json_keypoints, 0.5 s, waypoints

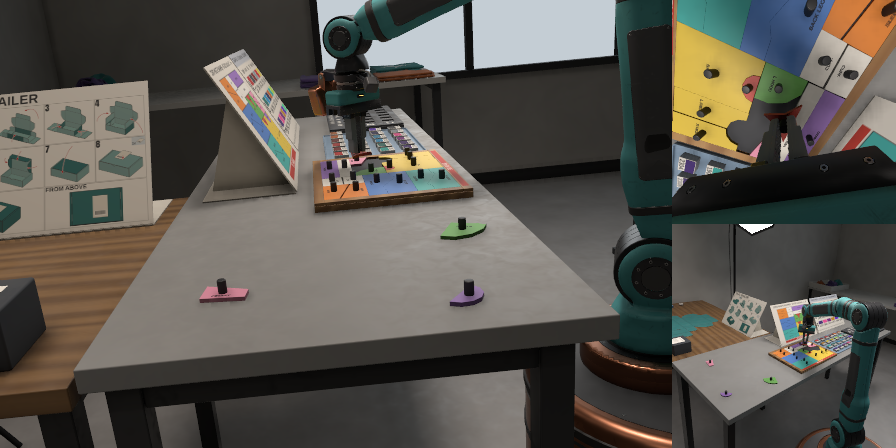R 629 -120 69, 0 0 -100, 64 77 0, 11. Camera 378 1248 331, 21 -93 -30, -98 -19 -9
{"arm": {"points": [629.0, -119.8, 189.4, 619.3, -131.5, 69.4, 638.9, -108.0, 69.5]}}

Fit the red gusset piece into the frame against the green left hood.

{"arm": {"points": [630.0, -119.8, 183.2, 623.0, -127.5, 63.2, 635.9, -112.2, 63.1]}}
